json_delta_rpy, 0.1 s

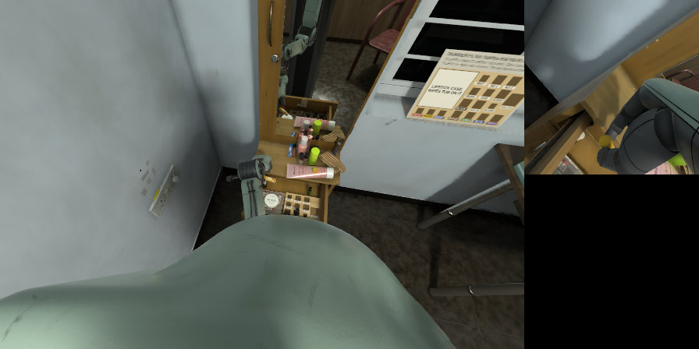R 568 130 175, 2 -25 -97, 98 17 -2, 4, tips 20 40 149, 21 72 150, 8 54 76, -14 52 67. Base. Camera 95 16 1005, 50 13 -86, 25 -97 0

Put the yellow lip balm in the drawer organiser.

{"arm": {"position": {"x": -8.9, "y": -3.8, "z": -3.1}, "rotation": {"roll": 3.6, "pitch": 1.3, "yaw": 2.9}, "grip": 0.00}}
